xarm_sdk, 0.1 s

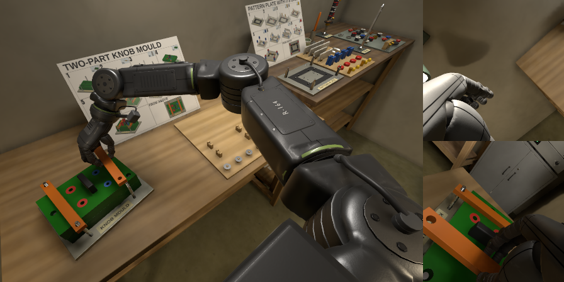R 557 -34 124, 0 0 -100, -10 100 0, 17, tips 13 25 104, 20 54 106, 5 54 105, -8 35 47, -19 35 43. L 477 344 345, 0 0 -100, -100 0 0, 81, tips 13 10 103, 18 -89 104, 3 -90 105, -11 -90 102, -24 -88 86. Base. Head -38 46. Camera 117 -48 537, 55 -43 -72, -62 -78 0
right.set_servo_cartesian([556.7, -34.0, 124.4, -179.9, 0.2, -174.3])
right.set_gripper_position(177)
right.move_thumb(12.9, 24.6, 104.4)
right.move_index(20.4, 53.9, 105.7)
right.move_middle(5.2, 54.1, 105.4)
right.move_ring(-8.1, 35.2, 47.3)
right.move_little(-18.5, 35.5, 42.6)
left.set_servo_cartesian([476.7, 343.8, 344.8, 179.9, 0.0, -89.9])
left.set_gripper_position(850)
left.move_thumb(12.6, 10.3, 103.3)
left.move_index(17.7, -89.0, 104.3)
left.move_middle(3.4, -89.5, 105.2)
left.move_ring(-10.6, -90.1, 102.1)
left.move_little(-23.7, -87.9, 85.7)
base.move(0.0, 0.0, 0.0)
head.move(-38.3, 45.7)

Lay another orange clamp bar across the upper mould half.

right.set_servo_cartesian([556.9, -28.4, 113.5, -180.2, 0.6, -166.2])
right.set_gripper_position(21)
right.move_thumb(14.8, 43.9, 97.7)
right.move_index(18.7, 43.2, 102.5)
right.move_middle(4.7, 44.2, 101.4)
right.move_ring(-8.2, 34.9, 47.7)
right.move_little(-18.3, 35.5, 42.5)
left.set_servo_cartesian([476.5, 343.7, 344.7, 179.9, 0.0, -90.0])
